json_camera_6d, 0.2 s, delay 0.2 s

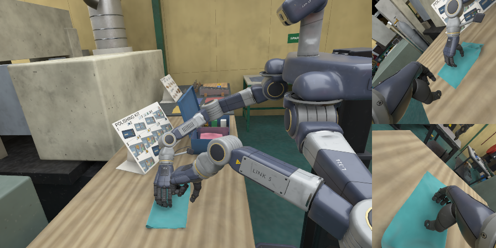R -64 305 876, 8 94 34, -11 35 -93, 59, tips 15 10 124, 21 83 125, 4 84 125, -13 84 121, -27 86 109. L 0 223 662, -2 91 40, 87 21 -44, 17, tips 15 -25 125, 15 -69 126, 6 -43 74, -10 -40 66, -22 -39 59. Base. Camera 603, -8 -93 -35
{"right": {"position": [-0.064, 0.305, 0.876], "rotation": [0.990, -0.034, -0.134, -0.114, 0.350, -0.930], "gripper": 0.059, "thumb": [0.015, 0.010, 0.124], "index": [0.021, 0.083, 0.125], "middle": [0.004, 0.084, 0.125], "ring": [-0.013, 0.084, 0.121], "little": [-0.027, 0.086, 0.109]}, "left": {"position": [0.000, 0.223, 0.662], "rotation": [0.492, -0.343, 0.800, 0.870, 0.213, -0.444], "gripper": 0.017, "thumb": [0.015, -0.025, 0.125], "index": [0.015, -0.069, 0.126], "middle": [0.006, -0.043, 0.074], "ring": [-0.010, -0.040, 0.066], "little": [-0.022, -0.039, 0.059]}, "base": [0.000, 0.000, 0.000]}

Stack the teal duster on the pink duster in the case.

{"right": {"position": [-0.063, 0.307, 0.878], "rotation": [0.990, -0.034, -0.134, -0.114, 0.352, -0.929], "gripper": 0.048, "thumb": [0.015, 0.016, 0.124], "index": [0.021, 0.078, 0.125], "middle": [0.004, 0.079, 0.125], "ring": [-0.013, 0.079, 0.121], "little": [-0.027, 0.080, 0.109]}, "left": {"position": [0.000, 0.223, 0.662], "rotation": [0.492, -0.343, 0.800, 0.870, 0.213, -0.445], "gripper": 0.017, "thumb": [0.015, -0.024, 0.125], "index": [0.015, -0.070, 0.126], "middle": [0.006, -0.043, 0.073], "ring": [-0.010, -0.040, 0.066], "little": [-0.021, -0.039, 0.059]}, "base": [0.000, 0.000, 0.000]}
